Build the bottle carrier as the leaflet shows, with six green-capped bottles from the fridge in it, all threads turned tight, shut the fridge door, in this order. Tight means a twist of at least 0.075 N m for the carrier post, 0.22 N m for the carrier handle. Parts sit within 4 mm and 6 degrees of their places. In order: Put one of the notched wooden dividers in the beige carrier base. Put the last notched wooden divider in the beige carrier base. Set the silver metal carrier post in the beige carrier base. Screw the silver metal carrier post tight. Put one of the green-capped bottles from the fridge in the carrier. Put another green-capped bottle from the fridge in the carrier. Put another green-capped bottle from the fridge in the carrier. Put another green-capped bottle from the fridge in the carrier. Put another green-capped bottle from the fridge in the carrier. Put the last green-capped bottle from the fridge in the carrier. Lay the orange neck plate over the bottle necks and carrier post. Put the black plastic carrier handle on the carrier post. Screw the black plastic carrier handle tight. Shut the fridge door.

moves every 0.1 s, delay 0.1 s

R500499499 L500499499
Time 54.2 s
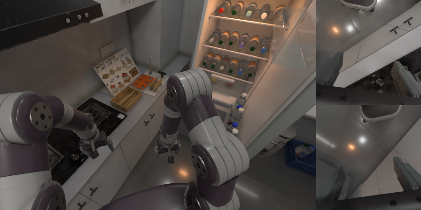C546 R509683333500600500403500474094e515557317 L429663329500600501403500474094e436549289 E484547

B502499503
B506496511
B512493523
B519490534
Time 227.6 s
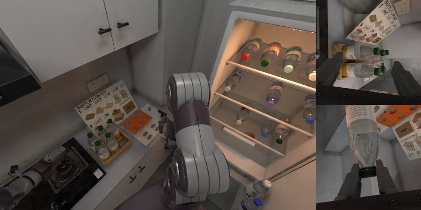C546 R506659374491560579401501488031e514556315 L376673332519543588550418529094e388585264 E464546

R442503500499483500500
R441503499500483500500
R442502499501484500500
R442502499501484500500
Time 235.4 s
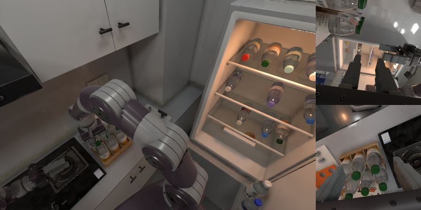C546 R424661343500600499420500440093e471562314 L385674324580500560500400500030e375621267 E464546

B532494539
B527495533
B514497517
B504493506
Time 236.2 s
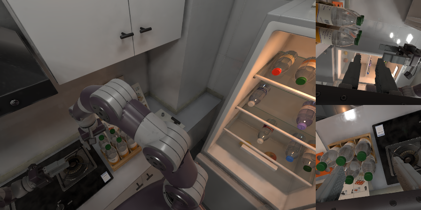C545 R425661344501600500420501440093e474562317 L387674325580499560500400499030e377620271 E464546

B510446518
B509451516
B506461513
B504475509
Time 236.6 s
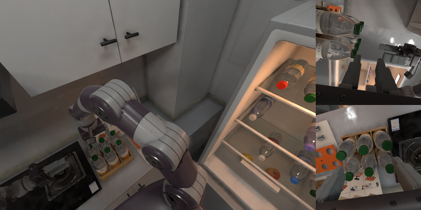C546 R423662342500600498420499440093e470562311 L385675323580501560500400501030e374621264 E464546

hold
hold
hold
hold
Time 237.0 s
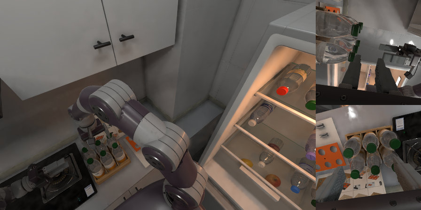C546 R423661342500600499420500440093e470562312 L385674323580500560500400500030e374621266 E464546

hold
hold
hold
hold
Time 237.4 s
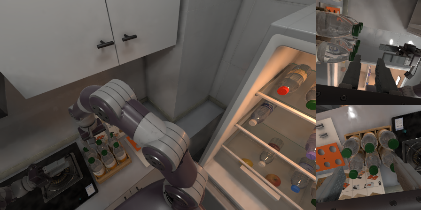C546 R424662343500600499420500440093e471562313 L386675323580500560500400500030e376620267 E464546

hold
hold
R511503507 L507500505
R521508515 L512501510
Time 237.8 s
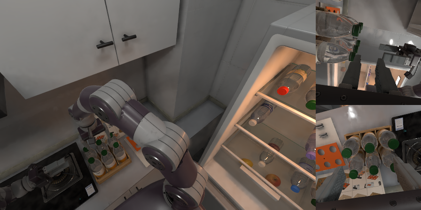C546 R424662343500600499420500440093e472562313 L386675323580500560500400500030e376621267 E464546

R530511522 L510500508
R536514526
R538515527
R539516528
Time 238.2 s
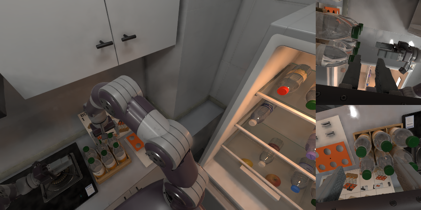C546 R435666351500600499420499440093e476562318 L388675326580500560500400500030e377620268 E464546

R539517528
R539519528500500500496
R538523527501499500500
R537526525501499499493
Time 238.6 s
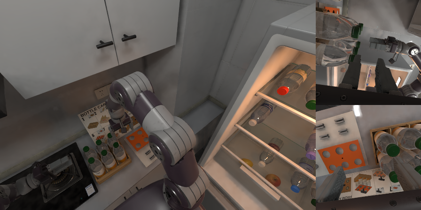C546 R451674364500600498420499440090e482565327 L388675326580500560500400500030e377620269 E464546

R534529523501499499500
R533533521501498500494
R532535520501498500500
R531535520501498500493
